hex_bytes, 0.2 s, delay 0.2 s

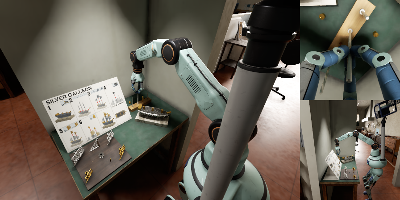R -61 575 872, 0 100 -4, -71 3 70, 3, tips 0 -10 148, 7 5 148, -9 5 148. Base. Camera 705, 3 60 80, 100 -5 0

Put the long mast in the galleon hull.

8047FA747800800800FFF800800800800800800800800800800800800
